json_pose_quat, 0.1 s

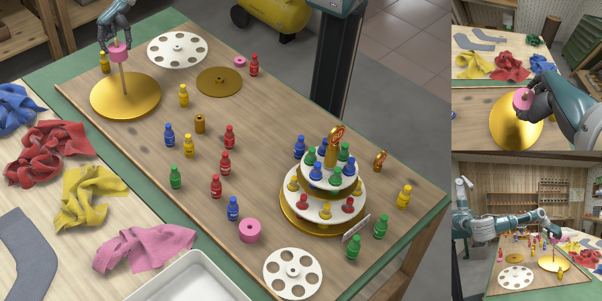R 662 -358 209, 23 35 -91, 83 -56 -1, 33, tips 15 13 124, 15 77 125, 6 45 62, -10 43 56, -22 42 51. Base. Camera 1490 715 1193, -53 -42 -74, -62 78 0
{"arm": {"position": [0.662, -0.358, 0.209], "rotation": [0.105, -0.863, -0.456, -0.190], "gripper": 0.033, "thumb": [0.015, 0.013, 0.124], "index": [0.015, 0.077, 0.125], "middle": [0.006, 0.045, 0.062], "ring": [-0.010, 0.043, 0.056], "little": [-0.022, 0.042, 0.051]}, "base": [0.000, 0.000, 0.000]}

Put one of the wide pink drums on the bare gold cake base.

{"arm": {"position": [0.662, -0.358, 0.163], "gripper": 0.018, "thumb": [0.016, 0.029, 0.122], "index": [0.017, 0.061, 0.123], "ring": [-0.010, 0.043, 0.055]}}
